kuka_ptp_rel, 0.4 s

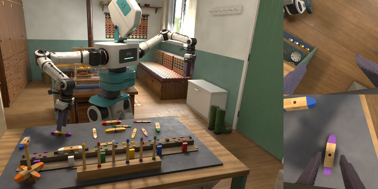R joints 85 122 -106 118 76 -82 -29, 132 -576 67, -20 -10 -97, -46 89 0, 46. L joints -31 122 28 95 117 -81 19, 440 419 258, 0 0 -100, 0 100 0, 128. Torso joints 370. Base. Camera 1126 -1214 630, -55 78 -31, 81 58 3

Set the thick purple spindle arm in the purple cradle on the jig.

R: PTP_REL {A1 -0.32, A2 -0.26, A3 -1.40, A4 -0.64, A5 -0.54, A6 1.66, A7 -0.03}
L: PTP_REL {A1 0.05, A2 -0.01, A3 -0.01, A4 0.04, A5 -0.01, A6 -0.02, A7 0.03}
